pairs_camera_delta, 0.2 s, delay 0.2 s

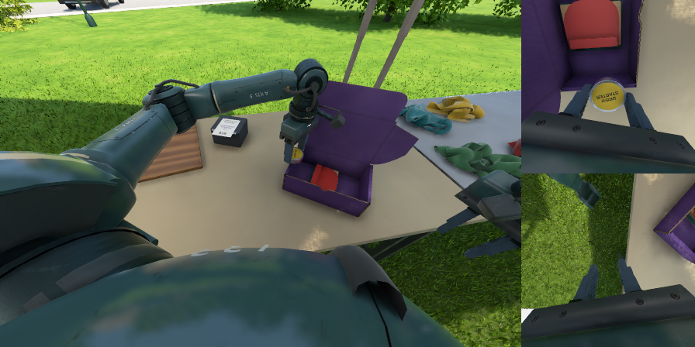R 354 116 308, 0 66 75, -40 -69 60, 36. L 102 -62 521, -1 66 75, -67 56 -49, 58. Base. Head 26 49. Camera 470, 0 -66 -75

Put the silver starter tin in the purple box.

R: position x=+0 y=+0 z=+0 rotation rx=+0.0 ry=+0.0 rz=+0.0 | L: position x=+101 y=+27 z=-16 rotation rx=-0.1 ry=-9.2 rz=-11.1 grip=-2 | base forward=+0 left=+0 turn_left=+0.0
